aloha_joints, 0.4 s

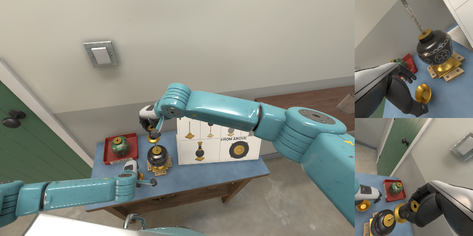R joints 73 0 -87 82 -125 56 -154, 428 155 1036, 0 0 -100, 50 86 0, 21, tips 16 28 124, 24 64 125, 6 63 126. L joints 22 43 -76 108 -8 -80 108, 327 228 812, 1 -1 -100, -87 -49 0, 67, tips 15 -6 124, 24 -88 125, 6 -88 125. Torso joints 440. Base. Camera 108 12 1493, 65 10 -76, 15 -99 0
[0.378, 0.754, -1.331, 1.888, -0.134, -1.397, 1.884, 0.69, 0.015, -0.006, 0.124, 0.024, -0.088, 0.125, 0.006, -0.088, 0.125, 1.270, 0.008, -1.512, 1.440, -2.186, 0.985, -2.686, 0.22, 0.016, 0.028, 0.124, 0.024, 0.064, 0.125, 0.006, 0.063, 0.126, 0.440, 0.000, 0.000, 0.000]

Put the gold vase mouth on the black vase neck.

[0.374, 0.726, -1.334, 1.837, -0.137, -1.380, 1.881, 0.69, 0.015, -0.006, 0.124, 0.024, -0.087, 0.125, 0.006, -0.087, 0.125, 1.259, 0.024, -1.524, 1.470, -2.233, 0.970, -2.659, 0.06, 0.020, 0.061, 0.110, 0.020, 0.043, 0.117, 0.005, 0.049, 0.119, 0.440, 0.000, 0.000, 0.000]
